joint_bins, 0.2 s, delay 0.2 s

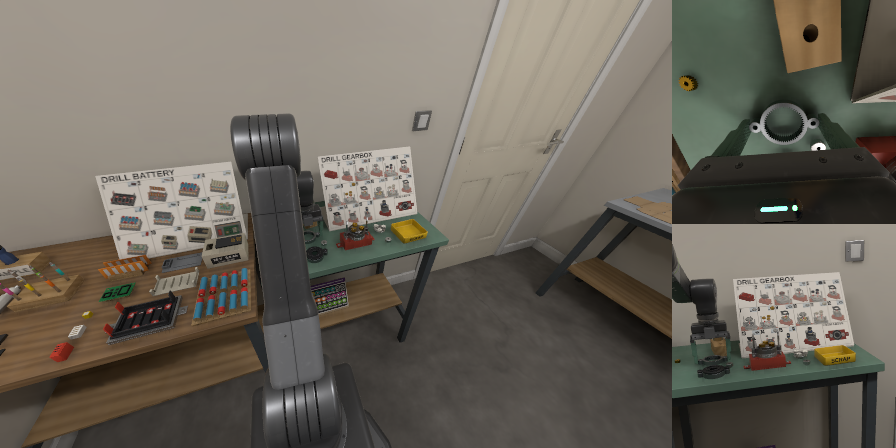R joints 2 41 77 0 62 -8, 598 -88 873, 0 0 -100, 10 -100 0, 96. Torso joints 370. Base. Camera -83 -23 1427, 78 -21 -59, -26 -97 0

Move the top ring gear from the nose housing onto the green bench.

128 128 128 128 128 128 255 128 128 128 128
